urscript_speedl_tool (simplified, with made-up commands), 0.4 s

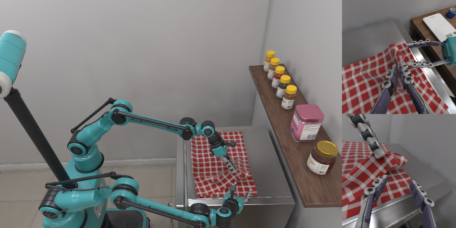R 248 1116 696, 49 40 77, 84 0 -54, 64. L 216 1061 778, 46 82 -33, -30 -20 -93, 8. Camera 2005, -6 65 76, 100 9 0

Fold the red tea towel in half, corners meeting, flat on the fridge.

right: speedl(in_tool([-0.005, -0.014, 0.025, -0.01, -0.05, 0.00]), a=5)
right: rq_move(114)
left: speedl(in_tool([0.003, 0.000, -0.005, 0.00, 0.00, 0.00]), a=5)
left: rq_move(244)
